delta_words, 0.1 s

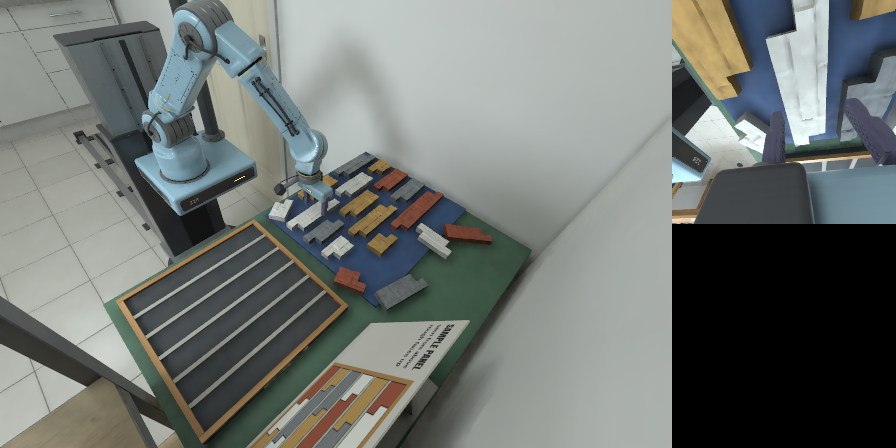R -40 642 671, 0 100 0, 74 0 -68, 60. Camera 700, 5 74 67, 100 -7 0

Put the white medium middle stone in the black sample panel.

R left 1 down 9 away 1 tipaway 0
